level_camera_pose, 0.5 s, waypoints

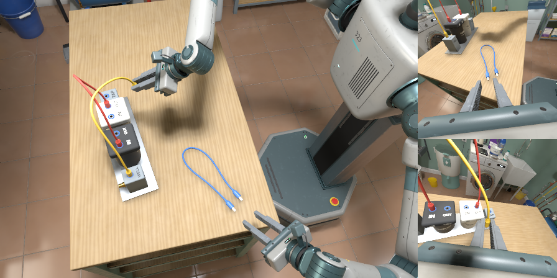R -199 761 608, -74 65 16, 2 -22 97, 14. L 162 887 216, -48 65 60, 78 0 62, 34. Base. Camera 1802, 3 88 48, 100 -4 0
R450690402426565516502478597014 L541722304452565560578500562034 B500500500

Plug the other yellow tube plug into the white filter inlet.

R432693384419557514516498599000
